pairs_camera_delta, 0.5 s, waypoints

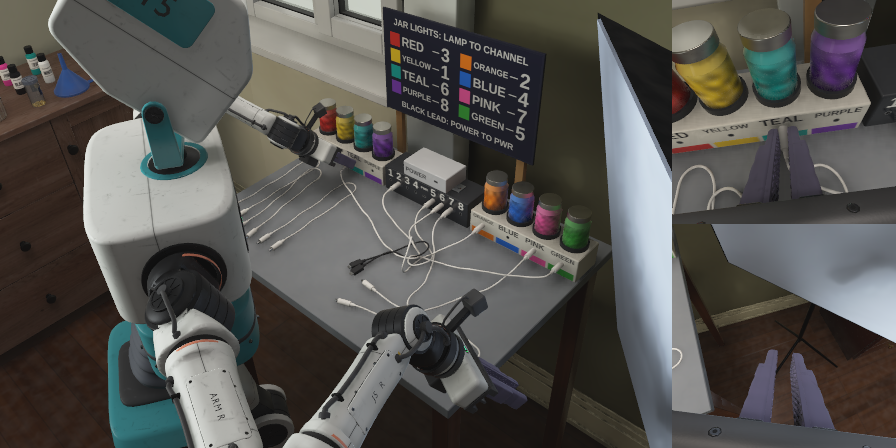R 261 250 1012, 69 44 58, 27 59 -76, 17. L 30 -160 1758, 58 19 79, 69 40 -60, 10. Base. Camera 1801, -9 -78 -62

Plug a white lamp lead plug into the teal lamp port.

R: position x=+0 y=+0 z=+0 | L: position x=-1 y=+2 z=-1 rotation rx=-0.2 ry=+0.2 rz=-0.2 grip=+15
